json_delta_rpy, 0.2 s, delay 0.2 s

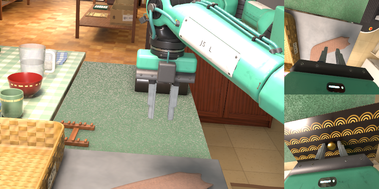R 453 -460 803, 3 0 -100, 0 -100 0, 40. L 494 337 913, 0 0 -100, -100 0 0, 28. Base. Camera 550 1092 1229, -2 -94 -35, -100 -1 8

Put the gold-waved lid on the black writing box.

{"right": {"position": {"x": 0.8, "y": -0.3, "z": 28.8}}}
